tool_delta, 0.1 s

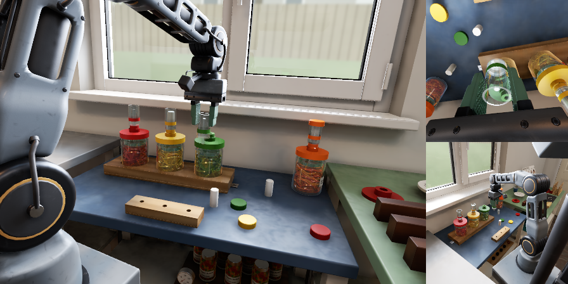R -16 124 653, -1 100 -1, -97 0 24, 33. Base. Camera 338, 1 27 96, 100 -5 0

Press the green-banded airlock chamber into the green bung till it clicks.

R449503479500499500487 B500500500
